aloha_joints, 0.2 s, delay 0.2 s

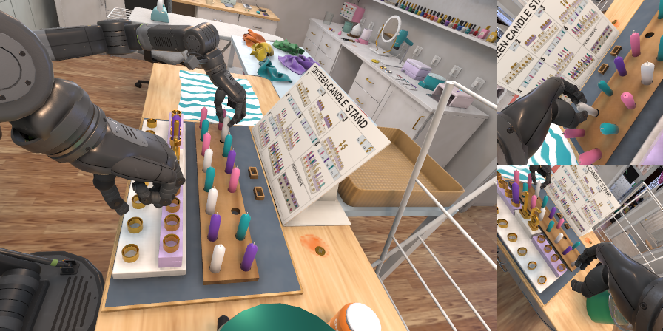R joints 116 62 -70 110 -84 88 -154, 449 -245 216, 0 0 -100, 90 43 0, 29, tips 15 25 124, 24 69 125, 7 69 125, -10 40 66, -21 39 59. L joints 101 39 -77 80 80 -70 17, 633 181 98, 0 0 -100, -91 42 0, 12, tips 15 -33 124, 24 -61 126, 7 -61 124, -10 -40 61, -21 -40 55. Torso joints 215. Base. Camera 492 -510 508, 26 74 -62, 96 -17 20
[1.763, 0.686, -1.351, 1.396, 1.401, -1.219, 0.289, 0.13, 0.015, -0.033, 0.124, 0.024, -0.061, 0.126, 0.007, -0.061, 0.124, -0.010, -0.040, 0.061, -0.021, -0.040, 0.055, 2.032, 1.091, -1.226, 1.924, -1.466, 1.530, -2.685, 0.30, 0.015, 0.025, 0.124, 0.024, 0.069, 0.125, 0.007, 0.069, 0.125, -0.010, 0.040, 0.066, -0.021, 0.039, 0.059, 0.215, 0.000, 0.000, 0.000]

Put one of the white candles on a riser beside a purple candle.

[1.891, 0.684, -1.283, 1.457, 1.456, -1.390, 0.354, 0.00, 0.016, -0.043, 0.122, 0.023, -0.054, 0.124, 0.007, -0.058, 0.124, -0.010, -0.041, 0.057, -0.021, -0.040, 0.052, 2.032, 1.091, -1.226, 1.926, -1.465, 1.531, -2.684, 0.31, 0.015, 0.025, 0.124, 0.024, 0.069, 0.125, 0.007, 0.069, 0.125, -0.010, 0.040, 0.066, -0.021, 0.039, 0.059, 0.215, 0.000, 0.000, 0.000]
